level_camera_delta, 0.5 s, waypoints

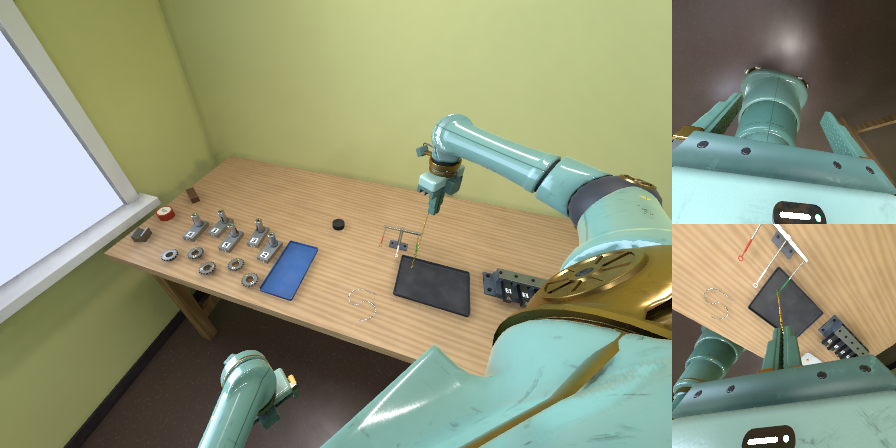R 264 446 537, 8 100 1, 81 -7 58, 3. L -145 691 137, 0 100 0, 81 0 58, 110. Head -36 43. Camera 736, 0 68 73, 100 0 0

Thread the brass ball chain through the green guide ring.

R446569475508500493503 L500500500
